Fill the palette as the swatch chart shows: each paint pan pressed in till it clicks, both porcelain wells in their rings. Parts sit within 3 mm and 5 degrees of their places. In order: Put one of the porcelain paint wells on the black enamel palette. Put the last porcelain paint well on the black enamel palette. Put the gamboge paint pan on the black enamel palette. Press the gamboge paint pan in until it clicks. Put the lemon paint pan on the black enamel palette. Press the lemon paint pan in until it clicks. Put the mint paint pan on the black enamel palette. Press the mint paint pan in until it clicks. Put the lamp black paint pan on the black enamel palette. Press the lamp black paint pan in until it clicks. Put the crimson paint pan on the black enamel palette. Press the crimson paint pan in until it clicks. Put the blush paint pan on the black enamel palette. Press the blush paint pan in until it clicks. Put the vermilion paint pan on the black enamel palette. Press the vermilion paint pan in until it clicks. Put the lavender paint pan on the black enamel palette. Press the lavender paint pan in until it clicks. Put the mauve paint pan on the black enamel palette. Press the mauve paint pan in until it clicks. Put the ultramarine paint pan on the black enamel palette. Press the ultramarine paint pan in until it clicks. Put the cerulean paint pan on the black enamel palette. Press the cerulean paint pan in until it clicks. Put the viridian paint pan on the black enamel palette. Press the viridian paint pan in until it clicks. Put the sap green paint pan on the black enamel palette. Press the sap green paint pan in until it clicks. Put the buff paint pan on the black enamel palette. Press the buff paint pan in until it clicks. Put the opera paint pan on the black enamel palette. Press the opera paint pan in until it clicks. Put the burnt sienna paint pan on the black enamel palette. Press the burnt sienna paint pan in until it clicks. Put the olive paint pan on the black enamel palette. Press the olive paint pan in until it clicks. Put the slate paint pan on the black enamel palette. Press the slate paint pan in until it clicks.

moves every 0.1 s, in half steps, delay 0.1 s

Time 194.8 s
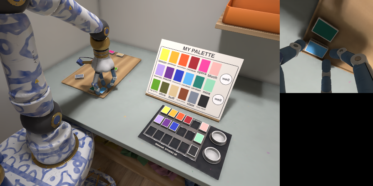C540 R468632411500600500547500588039t500448648i513508647m487507647e435526350

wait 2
R500502500
Rt500507500i498499500m502499500
hold
Rm502499499
Rt500507499i498499500
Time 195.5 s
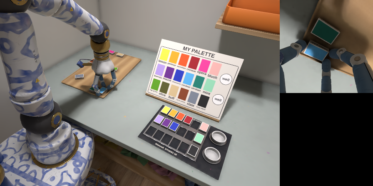C540 R468633411500600500547500588036t500450648i512507647m488507647e435526351

hold
Rt500507499
Rt500507499i499499500m501499500
Rt500507499i498498500
Rt500508499i499498500m501498500
